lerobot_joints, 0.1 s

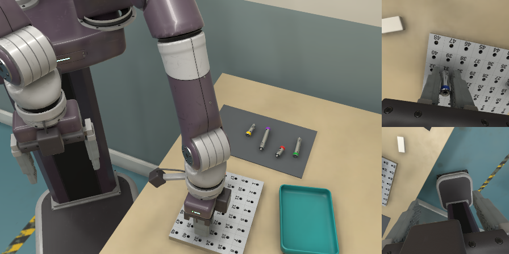R joints -35 25 29 83 0 43 35, 410 54 208, 0 0 -100, 0 -100 0, 94. L joints 12 50 31 73 0 26 41, 486 283 35, 0 0 -100, -81 59 0, 22. Torso joints 774. Camera 892 140 722, -69 20 -70, 29 96 -1
{"right_j1.pos": -34.7, "right_j2.pos": 24.7, "right_j3.pos": 29.1, "right_j4.pos": 83.5, "right_j5.pos": -0.1, "right_j6.pos": 42.8, "right_j7.pos": 34.7, "right_grip.pos": 100, "left_j1.pos": 12.4, "left_j2.pos": 50.1, "left_j3.pos": 31.3, "left_j4.pos": 72.7, "left_j5.pos": 0.1, "left_j6.pos": 25.6, "left_j7.pos": 41.3, "left_grip.pos": 23, "t1.pos": 774.1}

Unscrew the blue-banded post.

{"right_j1.pos": -34.7, "right_j2.pos": 24.7, "right_j3.pos": 29.1, "right_j4.pos": 83.5, "right_j5.pos": -0.1, "right_j6.pos": 42.8, "right_j7.pos": 34.7, "right_grip.pos": 100, "left_j1.pos": 12.3, "left_j2.pos": 50.5, "left_j3.pos": 31.0, "left_j4.pos": 72.3, "left_j5.pos": -0.5, "left_j6.pos": 26.4, "left_j7.pos": 13.5, "left_grip.pos": 23, "t1.pos": 774.1}
